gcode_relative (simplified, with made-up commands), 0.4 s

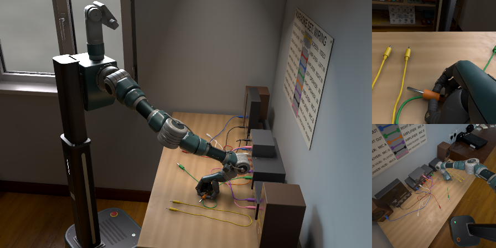R 197 -594 779, -48 -14 -87, -29 96 0, 2, tips 17 34 106, 19 57 108, 7 45 63, -10 42 56, -22 42 51. Base. Camera -663 -1443 1767, 58 67 -46, 76 -65 2

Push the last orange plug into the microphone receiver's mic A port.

G91 G1 X0.5 Y0.2 Z12.3 A-0.3 B-0.1 C-0.5 S0.0
M100 (ring) -0.9 1.5 -1.2
